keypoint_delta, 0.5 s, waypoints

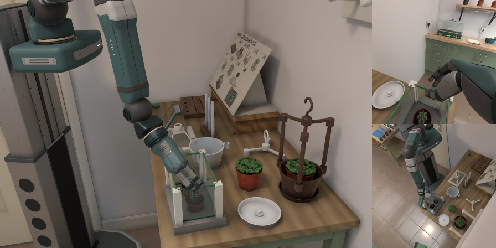R 0 497 692, 55 83 8, 15 -1 -99, 19, tips 15 29 125, 24 67 127, 6 59 123. Base. Camera 652, -2 43 90, 100 5 0

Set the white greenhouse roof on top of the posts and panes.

R500500500492501551508500449t500459499i491539497m500483452 B500500500
